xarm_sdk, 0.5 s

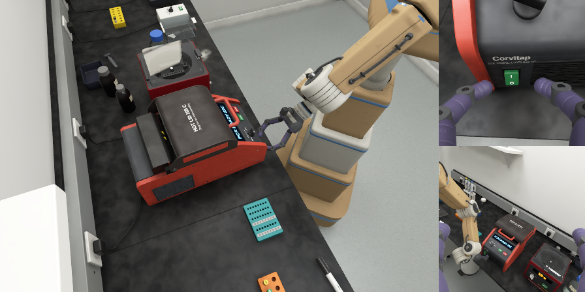R 263 -87 685, 19 96 -19, 97 -15 19, 126, tips 0 -74 146, 0 74 147. L 278 391 67, 51 59 -63, 75 -66 -1, 44, tips 0 32 146, 0 -29 147. Camera 202 936 878, 23 -48 -85, -91 -42 -1
right.set_servo_cartesian([262.8, -87.2, 684.5, 134.9, -74.1, 125.3])
right.set_gripper_position(850)
right.move_thumb(0.0, -74.4, 146.1)
right.move_index(0.0, 73.6, 146.7)
left.set_servo_cartesian([277.8, 390.6, 67.3, -179.1, -51.2, 47.8])
left.set_gripper_position(297)
left.move_thumb(0.0, 32.2, 146.5)
left.move_index(0.0, -28.5, 147.1)

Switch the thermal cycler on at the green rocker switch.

right.set_servo_cartesian([260.4, -88.3, 685.0, 134.7, -74.0, 125.5])
left.set_servo_cartesian([248.3, 358.2, 124.7, -181.6, -47.4, 48.4])
left.set_gripper_position(850)
left.move_thumb(0.0, 74.8, 146.0)
left.move_index(0.0, -73.8, 146.9)
